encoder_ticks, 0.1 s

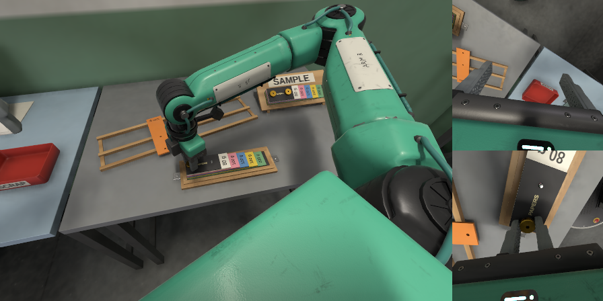R joints 100 42 -105 125 -89 79 166, 449 -145 56, 0 1 -100, -99 -10 0, 24. L joints 117 40 -84 111 -62 104 -104, 462 152 319, 0 0 -100, 0 100 0, 110. Torso joints 547. Base. Camera 119 -43 512, 53 -36 -77, -56 -83 0
3187,2528,854,3474,1041,2942,3938,24,3378,2507,1096,3317,1347,3228,862,110,547,0,0,2048

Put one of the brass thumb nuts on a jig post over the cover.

3191,2527,847,3472,1043,2938,3743,39,3378,2507,1096,3317,1346,3228,862,110,547,0,0,2048
